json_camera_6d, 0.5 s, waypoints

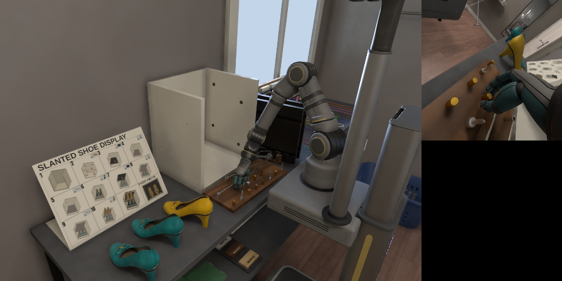R 129 190 1257, -1 89 46, -65 34 -68, 21, tips 13 22 104, 20 56 105, 5 56 105. Base. Camera 773, 2 -89 -45
{"arm": {"position": [0.129, 0.190, 1.257], "rotation": [0.757, 0.308, -0.577, -0.654, 0.336, -0.678], "gripper": 0.021, "thumb": [0.013, 0.022, 0.104], "index": [0.020, 0.056, 0.105], "middle": [0.005, 0.056, 0.105]}, "base": [0.000, 0.000, 0.000]}

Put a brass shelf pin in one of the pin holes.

{"arm": {"position": [0.129, 0.190, 1.258], "rotation": [0.756, 0.309, -0.577, -0.654, 0.337, -0.677], "gripper": 0.010, "thumb": [0.013, 0.027, 0.104], "index": [0.020, 0.050, 0.105], "middle": [0.005, 0.050, 0.105]}, "base": [0.000, 0.000, 0.000]}
